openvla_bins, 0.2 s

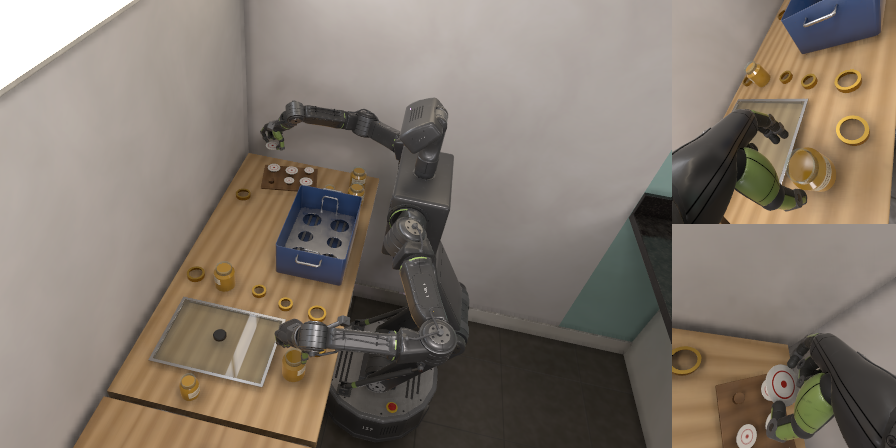R -250 -307 2014, -8 73 68, -73 -51 46, 30, tips 15 16 108, 16 78 109, 6 44 65, -11 42 57, -22 41 52. L -111 343 1414, -8 73 68, 53 60 -59, 71, tips 15 -4 125, 23 -89 126, 6 -90 126, -10 -41 64, -22 -40 57. Base. Camera 1348, 9 -73 -68

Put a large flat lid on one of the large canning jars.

128 128 128 128 128 128 39 128 128 128 128 128 128 128 128 128 128 128 128 128 128 128 129 124 125 128 128 128 188 128 128 128 128 128 128 128 128 128 128 128 130 128 128 129 128 128 128
